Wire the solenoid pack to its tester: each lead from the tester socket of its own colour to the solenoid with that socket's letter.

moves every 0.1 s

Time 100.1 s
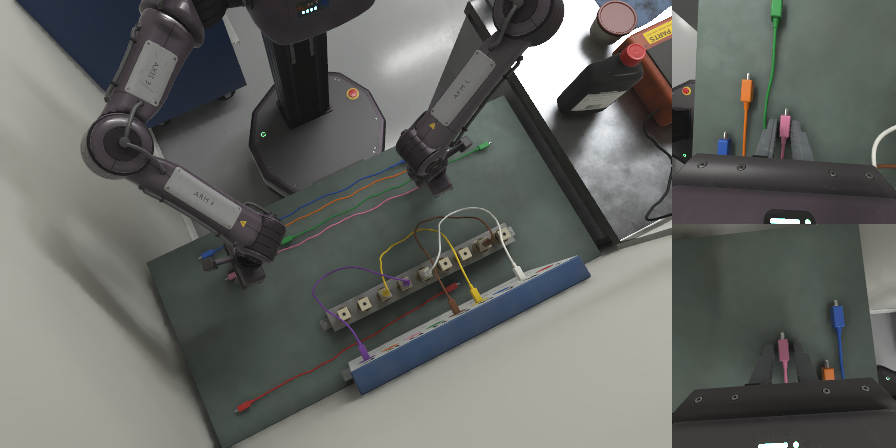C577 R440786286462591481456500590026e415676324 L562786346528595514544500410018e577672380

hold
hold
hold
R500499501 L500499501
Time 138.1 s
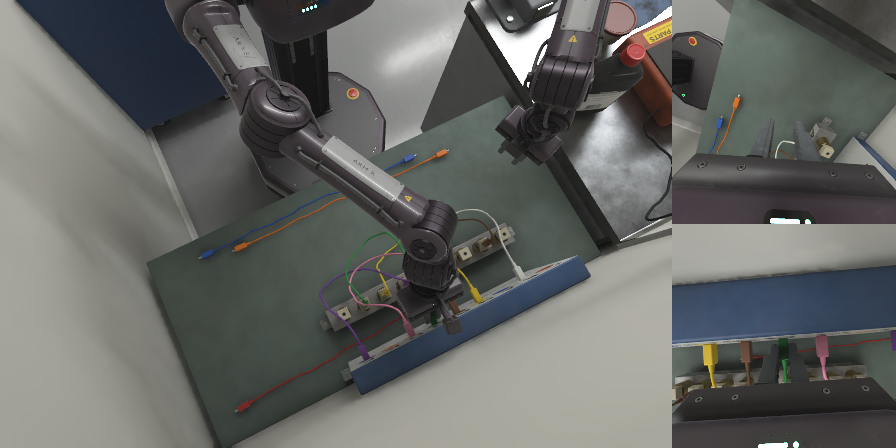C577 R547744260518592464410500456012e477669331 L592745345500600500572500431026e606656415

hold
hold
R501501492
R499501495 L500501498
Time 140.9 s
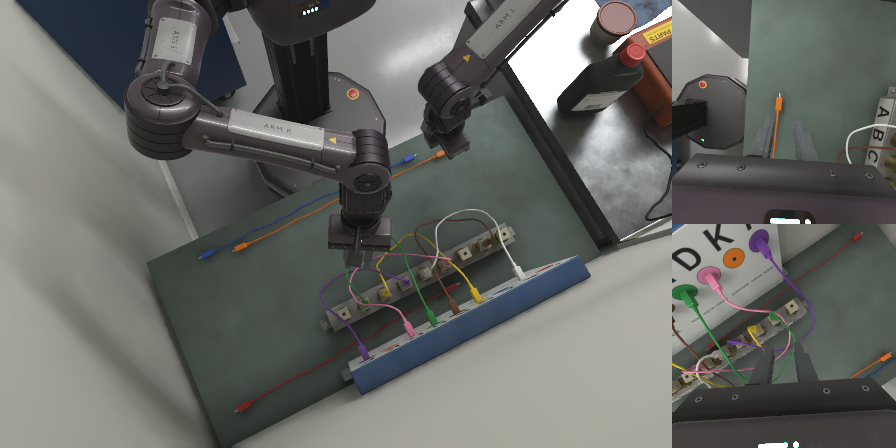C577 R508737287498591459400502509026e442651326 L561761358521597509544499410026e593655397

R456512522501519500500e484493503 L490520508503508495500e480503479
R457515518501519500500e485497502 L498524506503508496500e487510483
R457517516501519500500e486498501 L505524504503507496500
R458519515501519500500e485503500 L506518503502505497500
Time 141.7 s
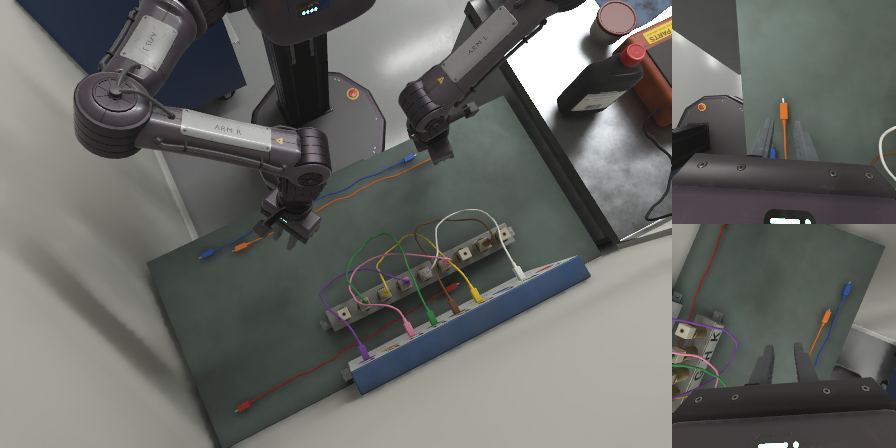C577 R470753301477592469422501562026e424652327 L561774360529595510531500405026e586659388

R457520515501518500500
R459521514501518500500e480512502
R463524512500519500500e484512501
R470528507500518500500e488517499
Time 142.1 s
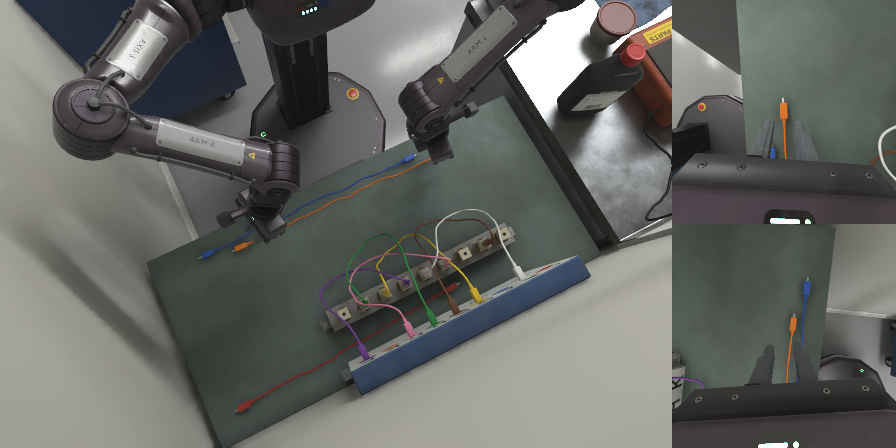C577 R453764306470593477442501582026e414658328 L561773360529595510531500405026e586659388

R477530502501516500500e493522497
R485525499501512500500
R493517498500507500500
R498508500500503500500
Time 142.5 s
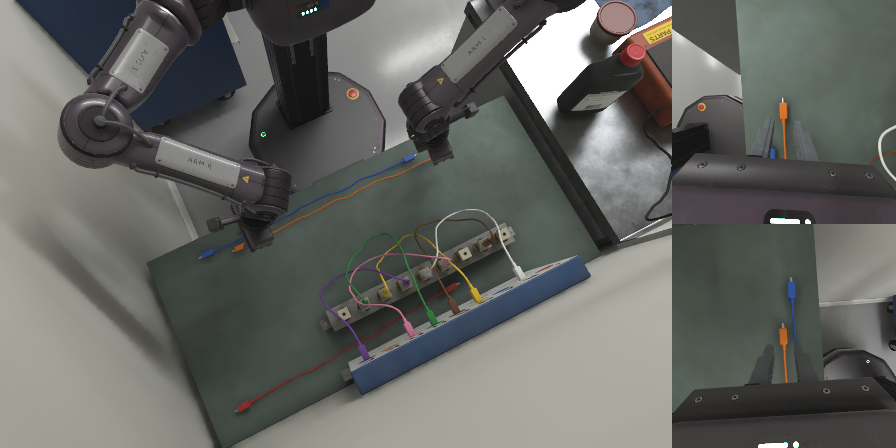C577 R447774305467593484456500590026e412665327 L561773360529595510531500405026e586659388

hold
hold
hold
R500499501
hold
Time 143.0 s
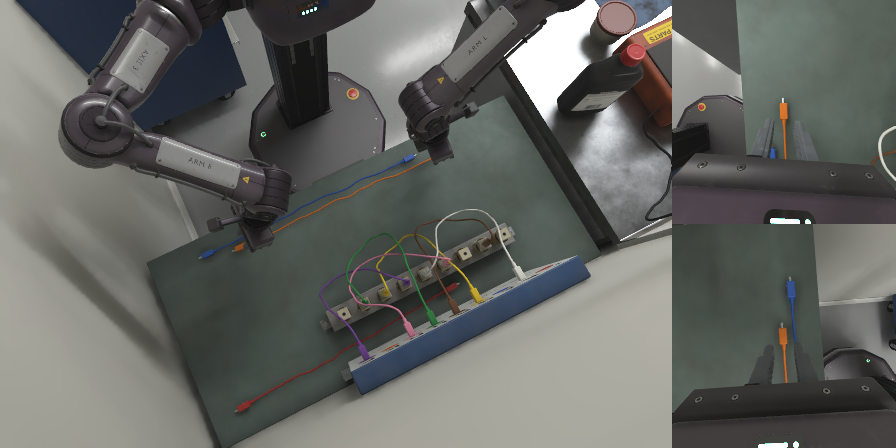C577 R447774305467593484456500590026e412666327 L561773360529595510531500405026e586659388

R501499501 L502500502
R502499501
L502500502
hold
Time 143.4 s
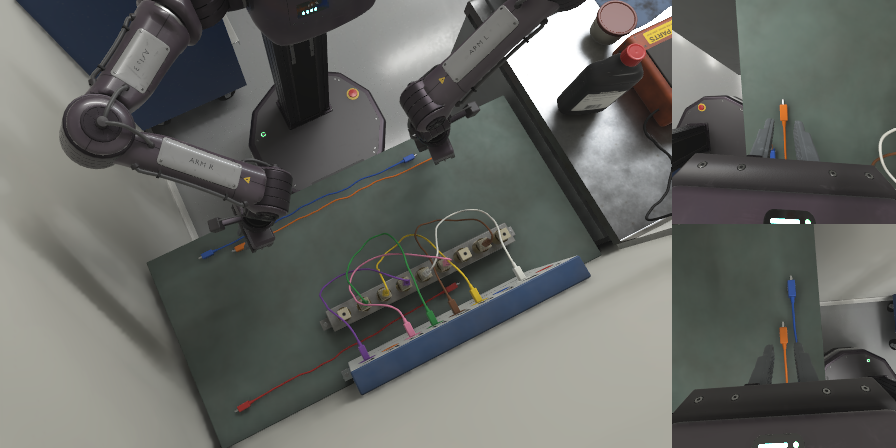C577 R447774305467593484456500590026e413666327 L562774360529595510531500405026e586659388

hold
hold
R499502501499501500492 L501506502500497500500
R498506500 L503514502500493500500
R497510499 L505522502500492500500
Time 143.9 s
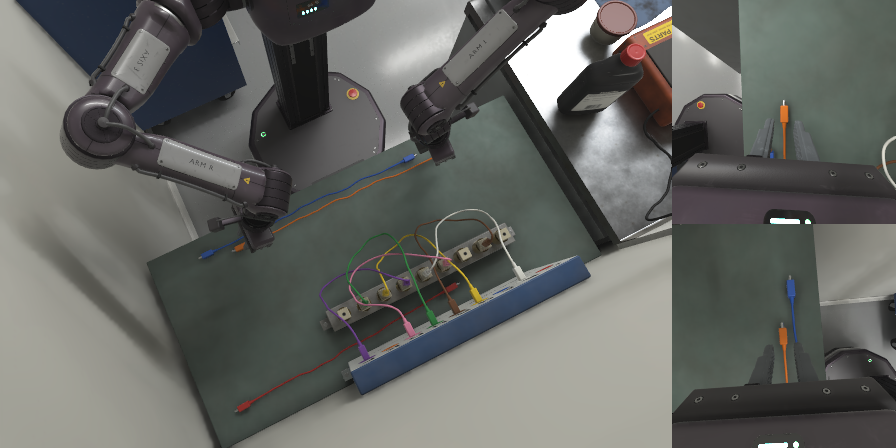C577 R447775305467593483457501590026e413666326 L562776361529595511535500406026e586662387

R496512498 L506524502500492500500
R496513499 L506522504
R495514499 L505516504499499500500
R494515499500500500500e499515499 L503509503e504513501
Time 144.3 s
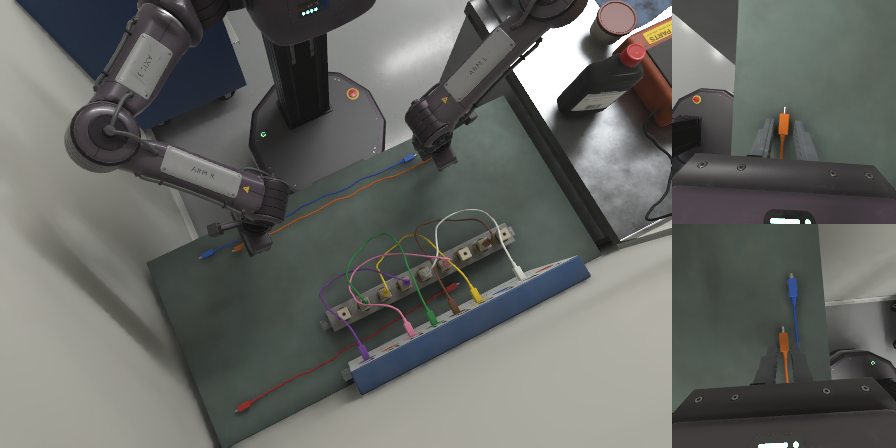C577 R445782304467593483457500590018e413669326 L565786361528595514543500410026e587669386

R494515499e498515499 L501504502e504512502
R496511499e499512499 Le502508501
R499506499e499508500 L501503501
Re501506499
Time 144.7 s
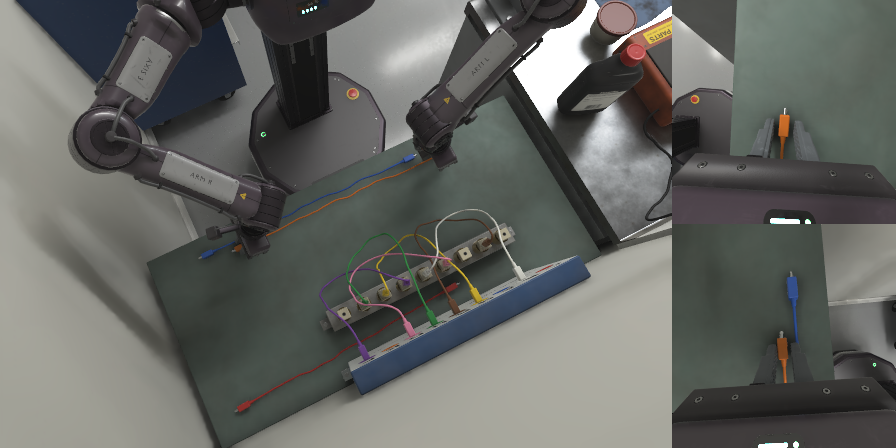C577 R443786303466593484457500590018e411674326 L565787361527595513543500410026e588671387

hold
hold
hold
R498504499499500500482 L501503502500500499474
hold
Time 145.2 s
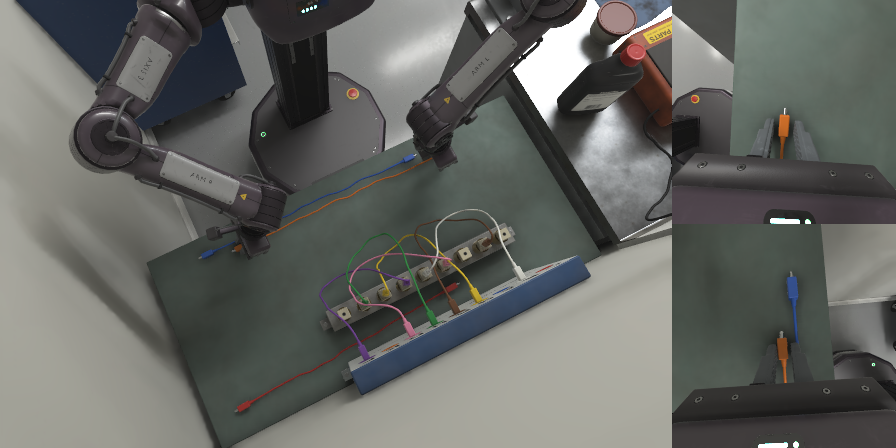C577 R443786303466593485457499590018e412674326 L565787361528595513543500410026e588671387

hold
R499504499
L502503499
hold
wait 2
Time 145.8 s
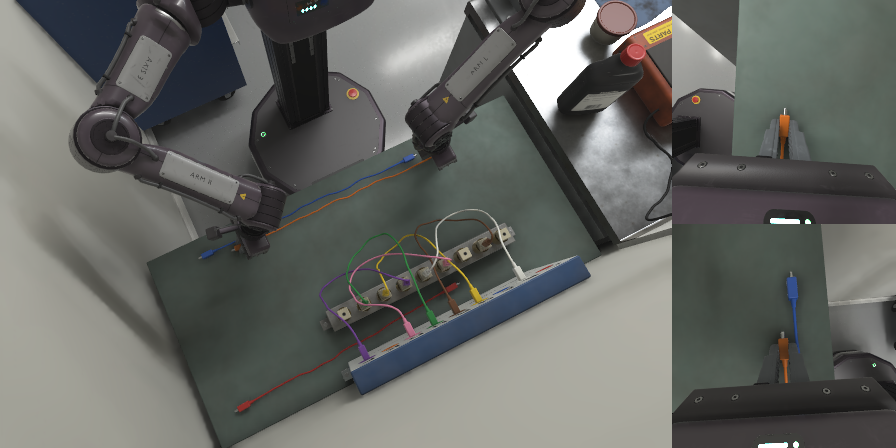C577 R443786303466593484457500590012e412675326 L565787362528595513543500410012e588671387

R501497500 L501497498
R502490501 L499489497
R505477502500499500500 L494476497499499501500
R506466503500498500500 L490467497
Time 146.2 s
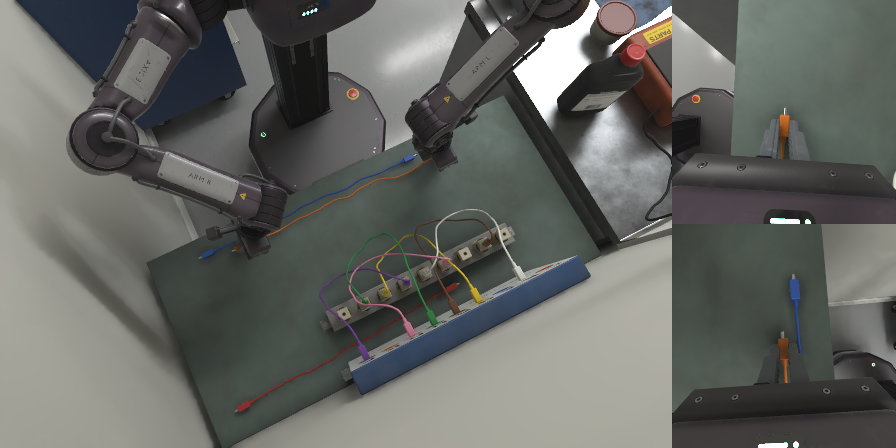C577 R444783303466593484456500590012e410673326 L565784360528595513543500410012e589668388

R504463500500494500500 L487466492496498503500
R501465494500490500500 L484469484492495505500
R498468487500486500500 L483473477489493507500
R497470482500483500500 L481476474487492509500
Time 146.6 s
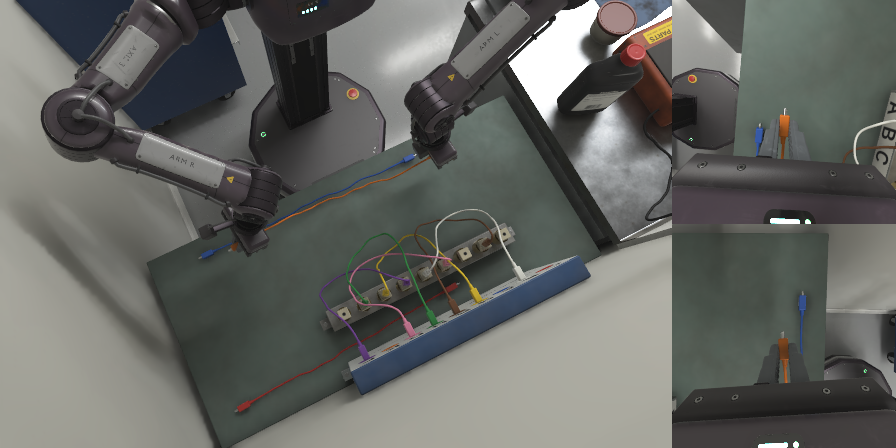C577 R445766300470593479444500583012e404667330 L557768353520598504549493413012e591662391

R496471482500482500500 L480477472486492509500e507492510
R496471482499481500500e484491512 L480476472486491509500e505492508
R496471483499481500500 L479475473486491509500
R496470483500482500500 L480475472485492509500
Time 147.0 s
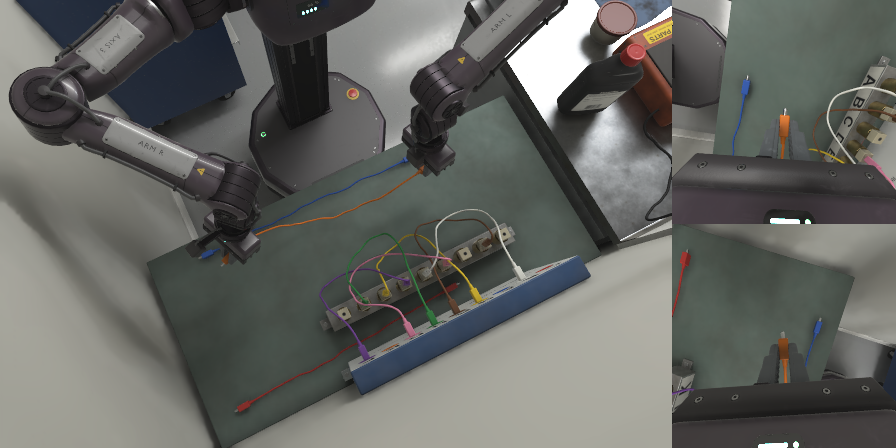C577 R443754291477593471423501563012e395663337 L548757340508599485562484423012e594658395

R496471482500482501500 L480476472486492510500
R496472482500482501500 L480477472486492510500
R496476482500483500500 L479481472486492509500
R496481482499484500500 L476485472486491509500e497504495
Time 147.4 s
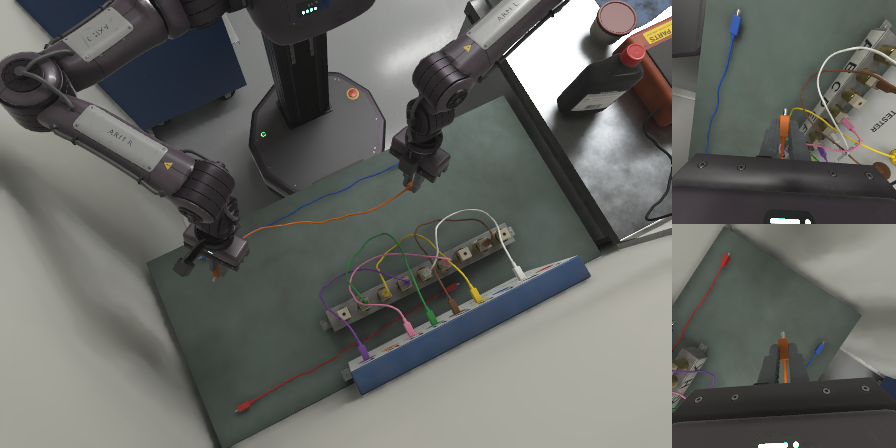C577 R441742283485593466409500540012e389664342 L539748328497594465574479436012e595659397

R495487481499486500500 L473490471485491509500e494507491
R495491481500488500500 L471495471485492509500e492511488
R495493481500488500500 L471497470486492509500e491515486
R496493481499488500500 L472497470486492509500e489515485
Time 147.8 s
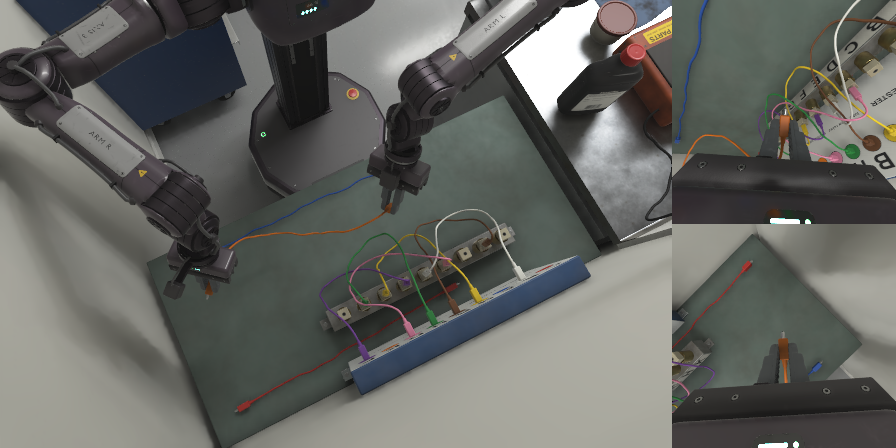C577 R438738274492593464402500521012e386665344 L526745314491583445584477451012e592663392

R495493481499488500500 L471497471486492509500e487517484
R495494481500488500500 L471496472485491509500e484516483
R495494481500489500500 L471496472485491509500
R495493481500489500500 L472496471486492509500
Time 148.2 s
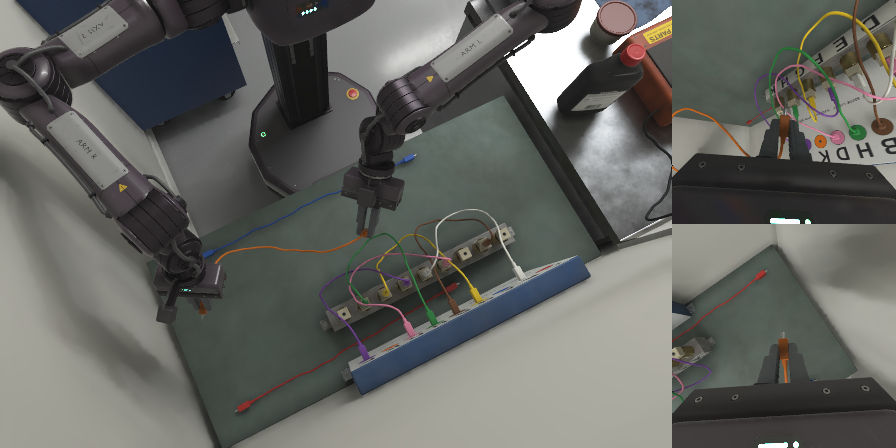C577 R436736265499593463400500504012e386665344 L513744301489568427593481468012e585670385

R496493481499488500500 L472496471486492509500e478518485
R496493481499488500500 L473497472485492509500e475516485
R495494479500487500500 L478501472486492509500e475517485
R495496476500486500500 L483505473487492508500e474518486
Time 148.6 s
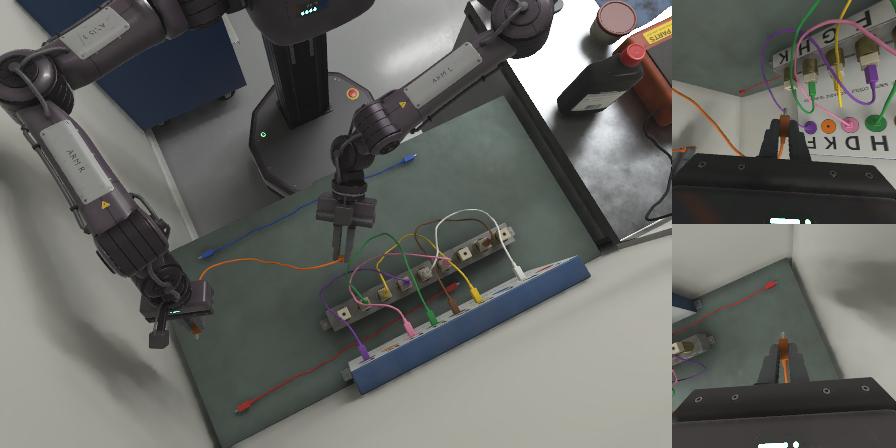C577 R433733255506593464401500485012e388663342 L501743287491550414598489483012e575677378

R497497472499484500500 L490511473487493508500e474516488
R497498471499483500500e521497483 L497516472488494507500e472517489
R498498475500485500500e522502483 L500516470490495505500e471518491
R499499482500489501500e519504485 L500515470493496504500e470520491
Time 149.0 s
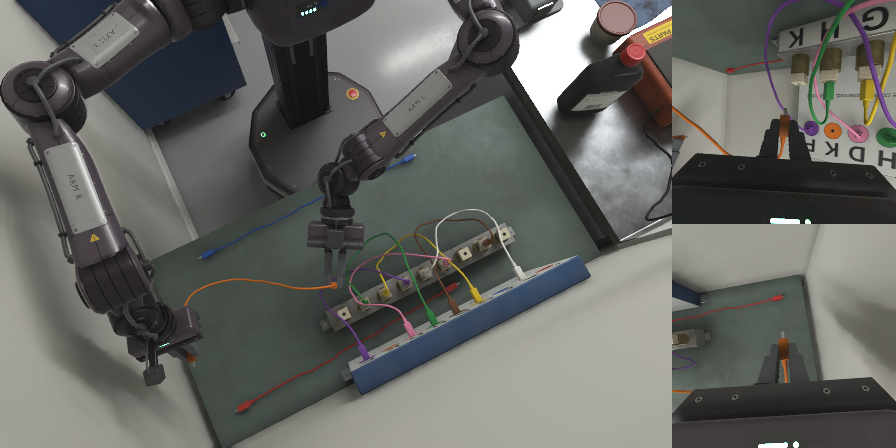C577 R432733243515593466408501461012e396662336 L498749274495534406600498494012e563685373

R500498491499494500500 L500513470496498502500
R500498498499498500500 L500513473
L502513482e484524501
L506513491e493524504
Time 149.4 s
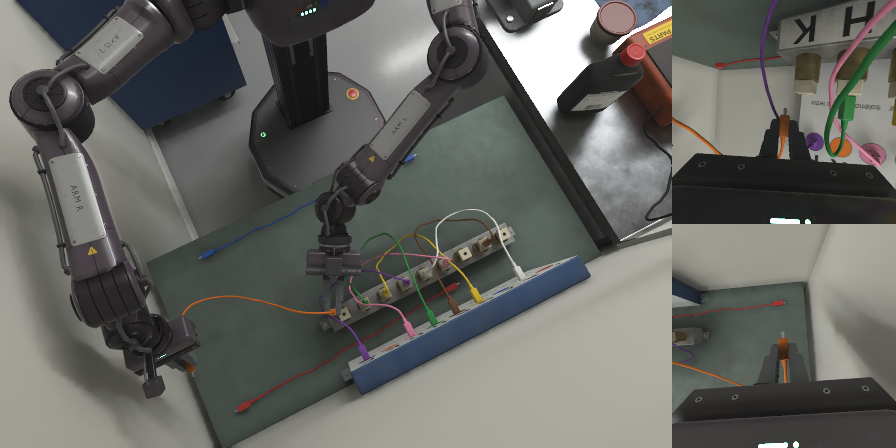C577 R432733239516593466410500456012e398663335 L498755262497530405600500497012e554693372

L512510498500500500500e501518504
R501499502 L514505502
L511502504
L508498503
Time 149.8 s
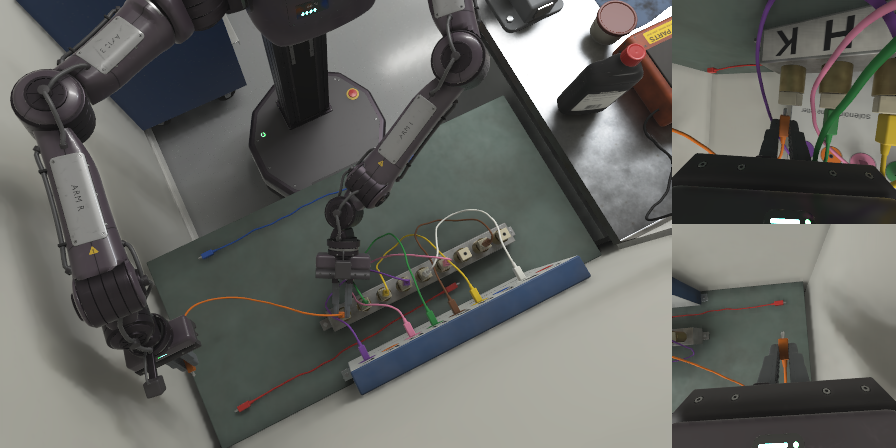C577 R432733239516593466410500456012e398663335 L503758261497530405600500497012e557697374

hold
L501499502
hold
hold
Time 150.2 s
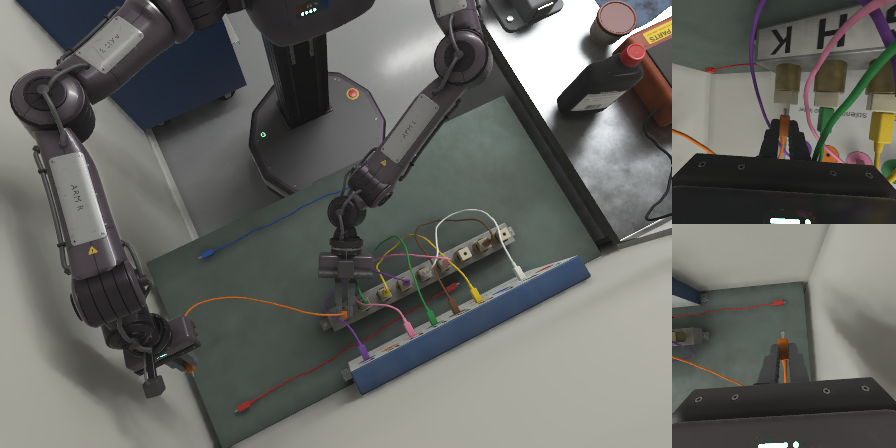C577 R432733239516593466410500456012e398663335 L504758261497530405600500497012e558697374

hold
hold
R501498503
hold
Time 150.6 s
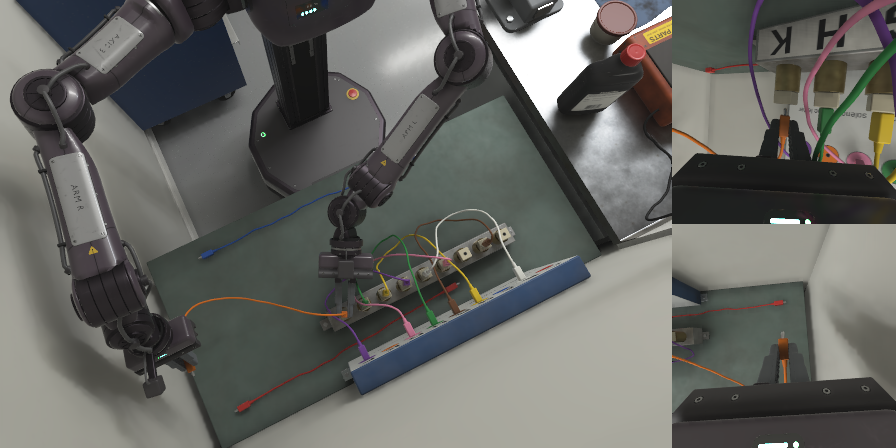C577 R432733240516593466410500456012e398663335 L504758261497530405600500497012e558697374

L501498502
hold
R500499502
L500499502
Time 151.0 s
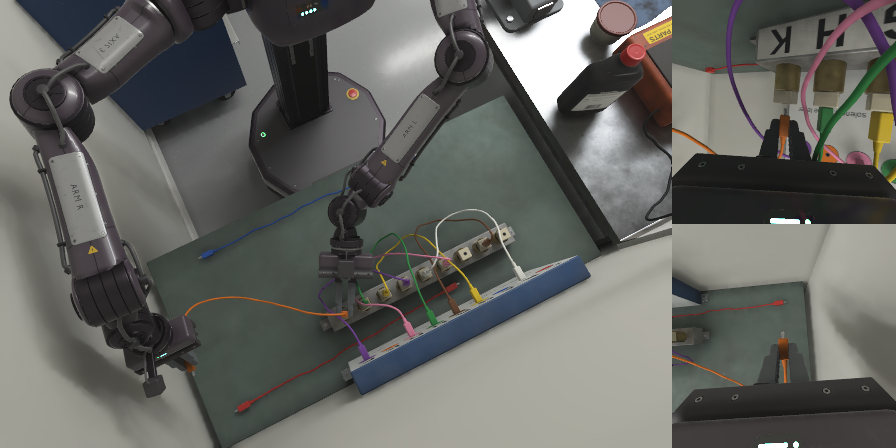C577 R432733240516593466410500456012e398663335 L504758262497531405600500497012e558696374

hold
hold
hold
hold
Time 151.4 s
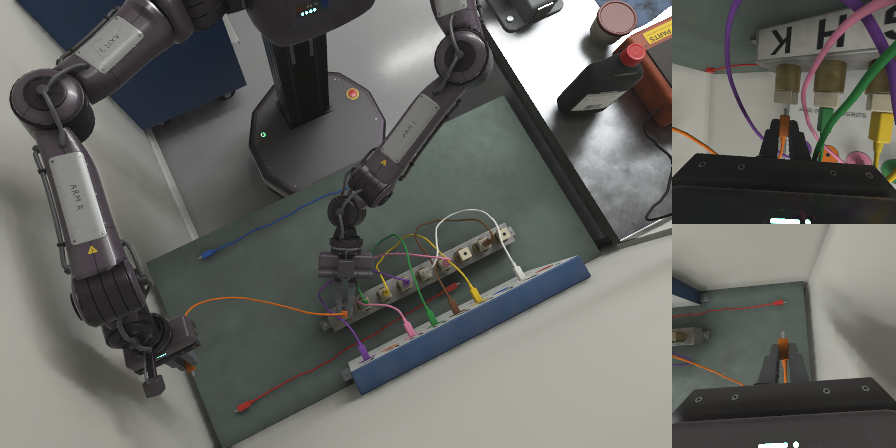C577 R432733240516593466410500456012e398663335 L504758262497530405600500497012e558696374

hold
hold
L501499502
L501500502
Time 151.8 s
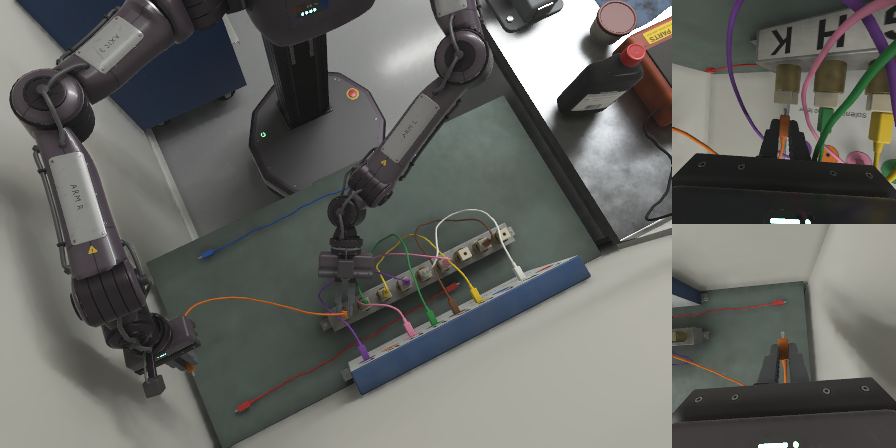C577 R432733240516593466410500457012e398663335 L504758262497530405600500497012e558696374

L501502502
L500504502
L500505502
L500505502
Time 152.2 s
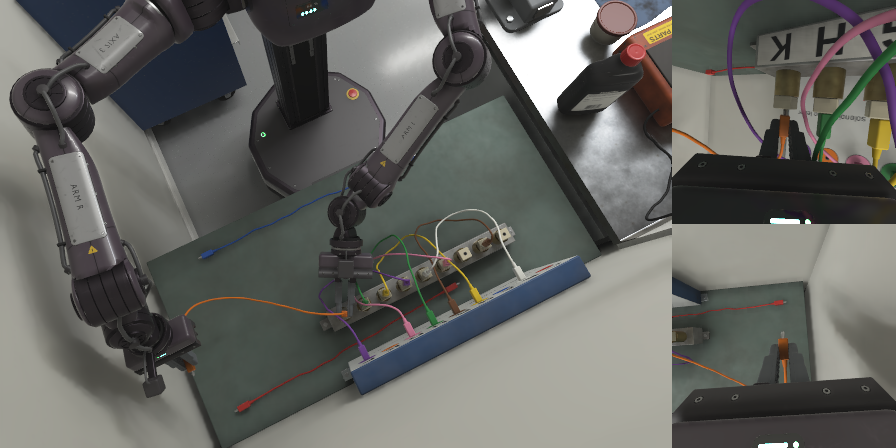C577 R432733240516593466410500457012e398663335 L504760262497530405600500497012e557698374

L501504502
hold
L501503501
hold
L501503501
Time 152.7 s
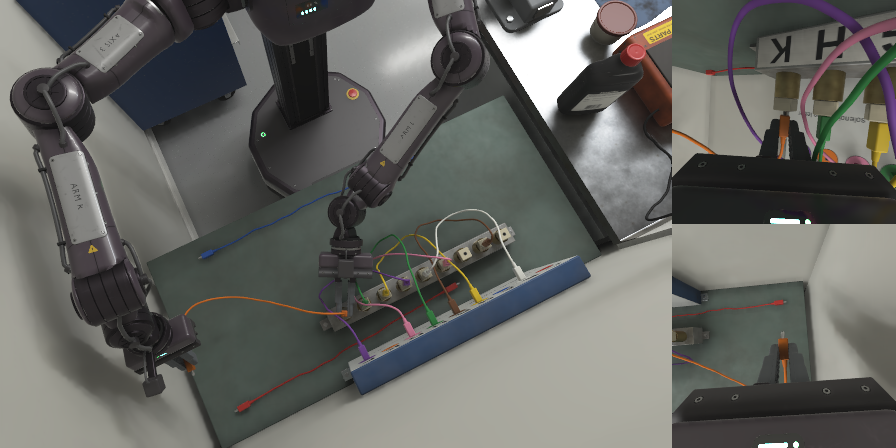C577 R432733240516593466410500457012e398663335 L504760262497530405600500497012e557698374

L501508501
L500513502
L500516502
L500515502
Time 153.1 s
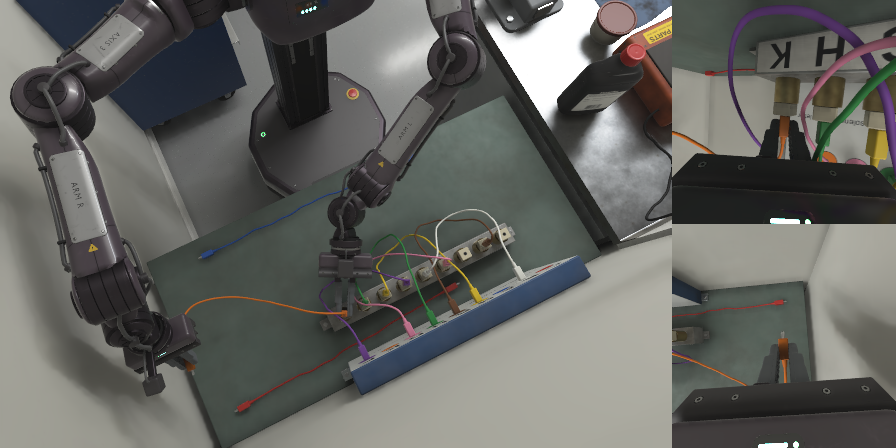C577 R432732240516593466410500456012e398663335 L504762262497528404600500497012e555700374

Le495512502
L501513501
L501510501
L501505502
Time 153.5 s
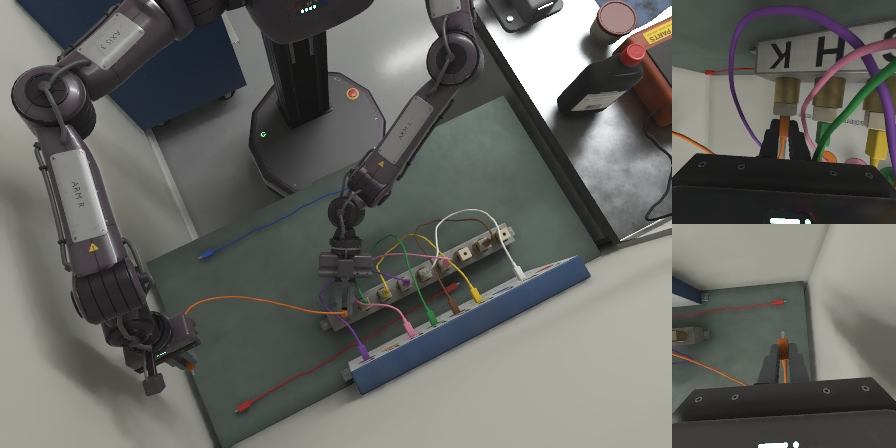C577 R432732240516593466410500457012e399663334 L504762262497528404600500497012e556701375

L501503502
L500501502
L500499502
L500498502
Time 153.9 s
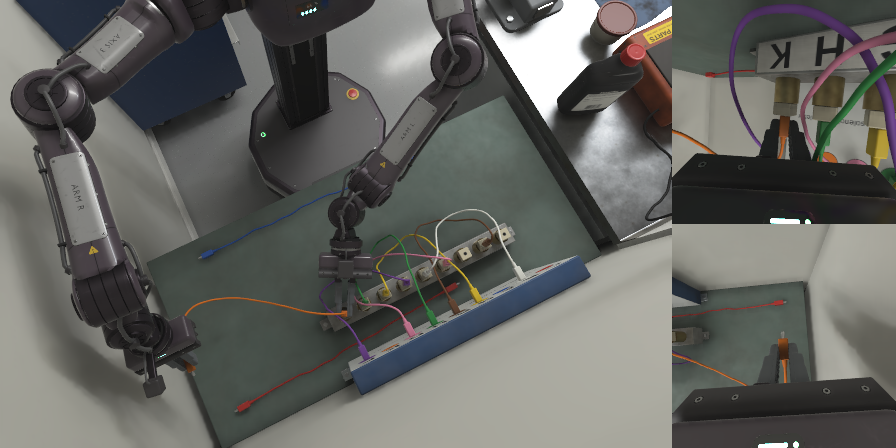C577 R432733240516593466410500456012e398663335 L504762262497530405600500497012e557701375

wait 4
L500497502
hold
hold
L500497502499500500514
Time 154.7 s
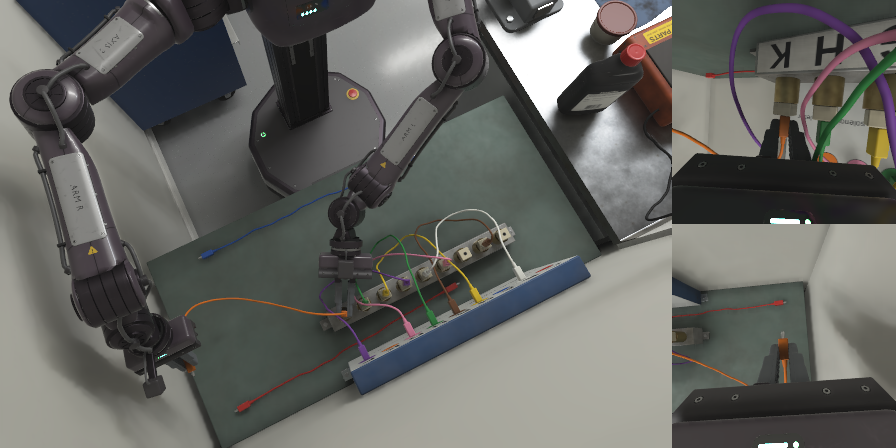C577 R432733240516593466410500456012e398663335 L504762262497531405600500497012e557700375

hold
hold
hold
hold
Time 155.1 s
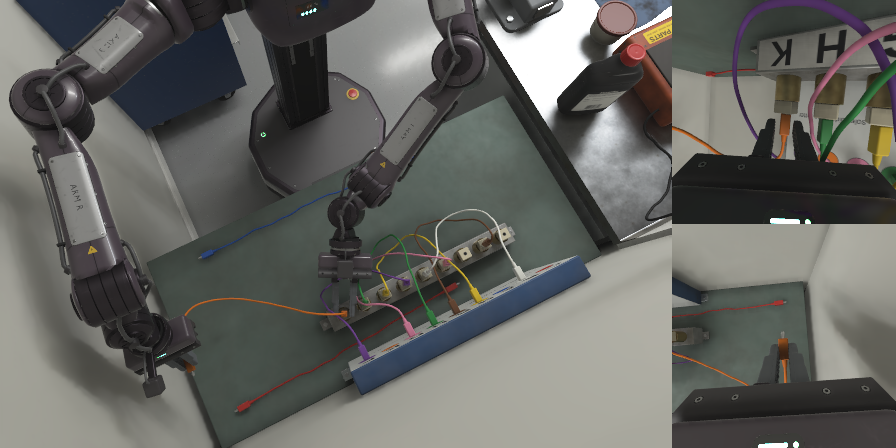C577 R432732240516593466410500456012e398663335 L503761262497530405600500497026e557700375

hold
L502500504
L501498508
L501494516
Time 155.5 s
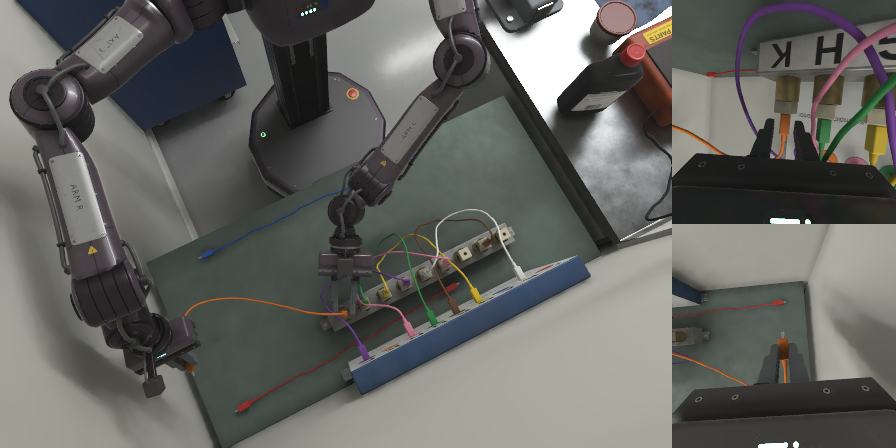C577 R432733240516593466410500457012e398663335 L503761263497530405600500497026e558700375

L502490526
R503498504 L502485534501501500500
R507498506 L501479537504502499500
R516498509 L503473535507504497500e532481510
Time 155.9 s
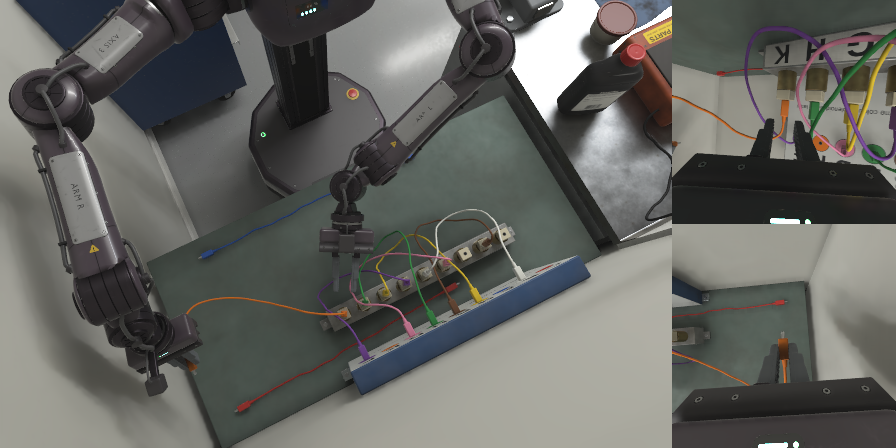C577 R433733240516593466410500456012e398663335 L504755276496533406600499495026e570695378

R527499515 L506468531510505495500e532482513
R537499520 L513471528512507495500e531487517
R542499523 L523480527514508494500e532491520
R546499524501499500500 L533490528515508494500e531490522
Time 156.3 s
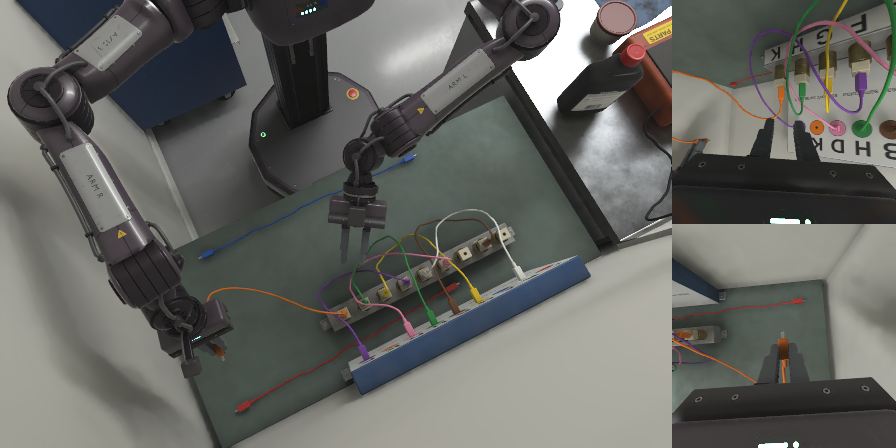C577 R448733248516593466410500457012e398662335 L510744289490549413599493484026e586688385

R547499524 L540498529515507494500e529487523
R547499525 L543501529516508493500e525485523
R546499525 L544503530516508493500e524485523
R546499524 L544503531516508494500e520484524
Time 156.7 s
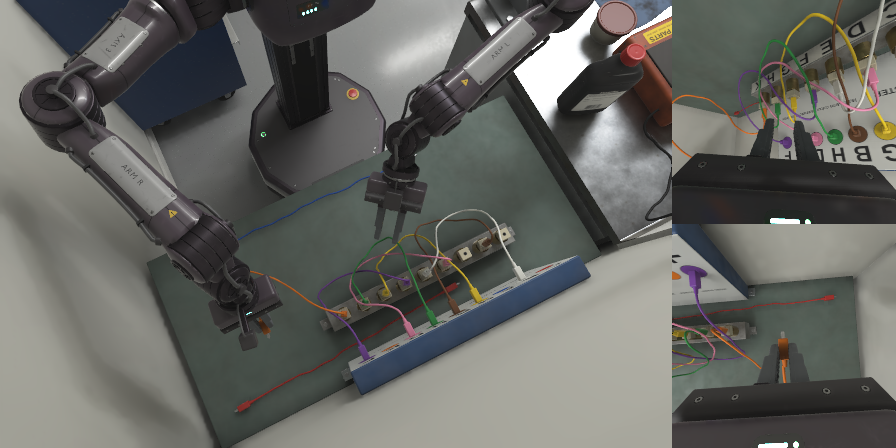C577 R468733258516593467410500456012e404661332 L528744301486568428595489471026e598681396

R546499524 L544502531516508494500e518483522
R547500522 L545502531516508494500
R547503518 L545503532516508493500
R548504512 L545502531515507493500
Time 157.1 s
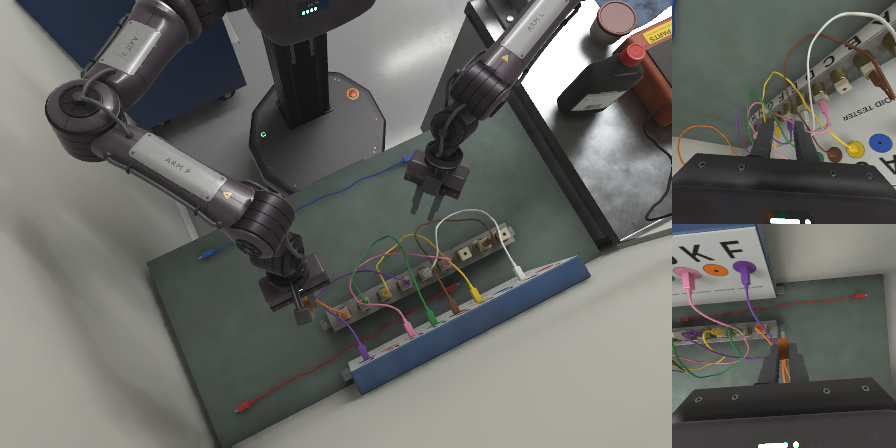C577 R489733266516593467410500456012e415659327 L547745314486584447589488457026e605675407

R548507505 L545501531516507494500
R548510499 L545501532516508494500e504486511
R545512495 L545501532516508493500e503486509
R539513490 L545501531516508493500e502488507
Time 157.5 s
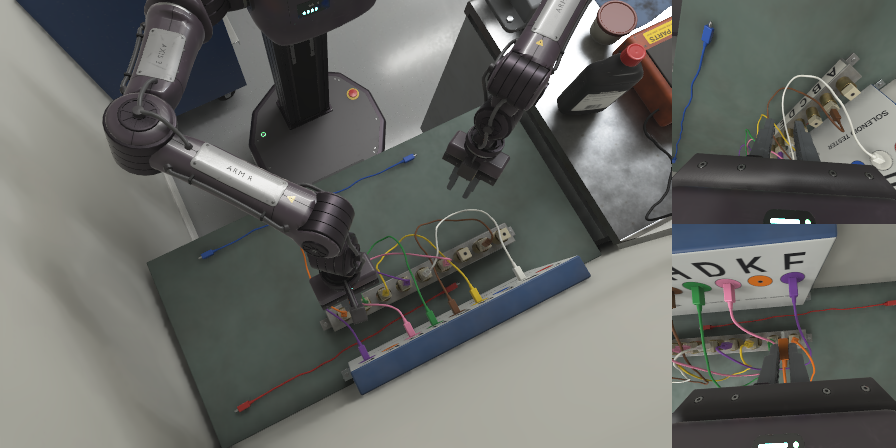C577 R510738266516593467410500456012e434660323 L566745327490595469582491444026e608670414

R529514484 L544500531516508494500e500484505
R520513481 L542499530515507494500e496476501
R512509481499500499500 L540499529514507494500e492471497
R506505485 L533499524512506495500e491476495
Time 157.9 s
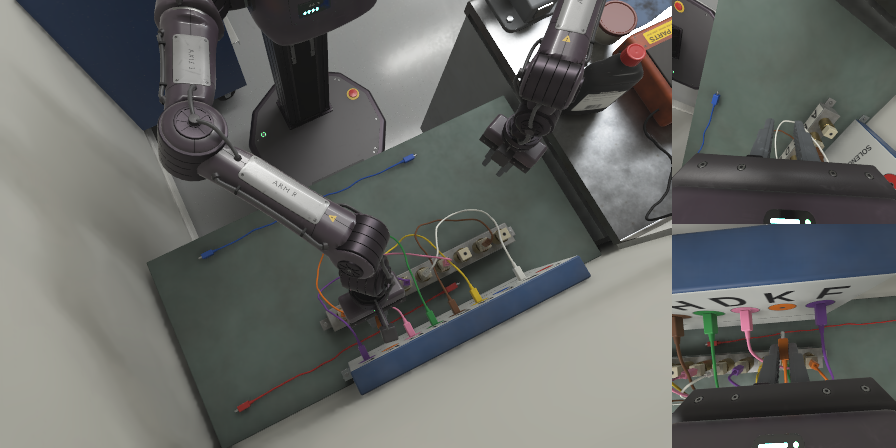C577 R521744258516593467410500456012e449664322 L586746340496600492575498433026e608660416

R503501491 L523498517508504496500e493487494
R501500496 L512498510505502497500
L504499505
hold
